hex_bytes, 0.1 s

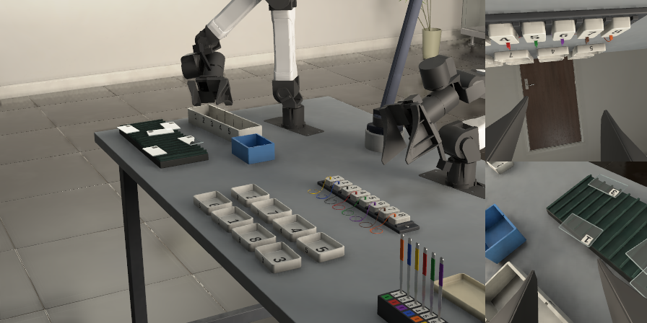R -116 553 2083, -10 59 -80, -99 3 15, 62. L 309 553 1565, -76 35 -56, 47 -29 -83, 75. Camera 660, -1 33 94, 100 3 0

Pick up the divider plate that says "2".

8007FD81881479872B2BA800800800800800800000
